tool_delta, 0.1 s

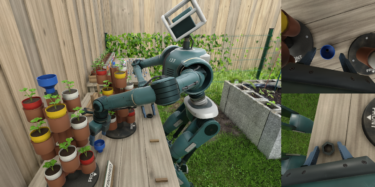R 49 594 953, 20 86 -46, -92 0 -40, 60. L -222 526 638, -24 97 11, 46 1 89, 76. Base. Camera 611, -1 41 91, 100 2 0

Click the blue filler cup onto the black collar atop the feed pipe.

R500500500500500500468 L500500500 B500500500
